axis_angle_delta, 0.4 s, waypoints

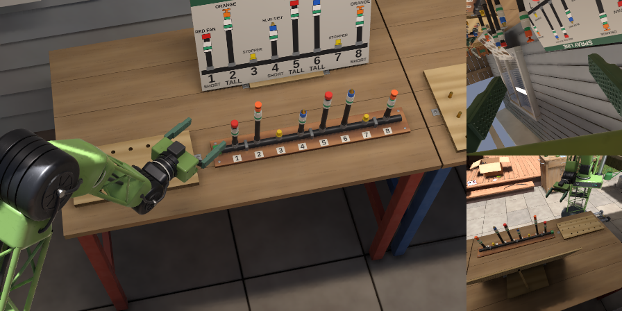R 911 -226 271, 92 -32 -22, 33 95 -1, 104. Base. Camera 92 -615 1736, 47 18 -87, 33 -94 -1

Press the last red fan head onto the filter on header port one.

done
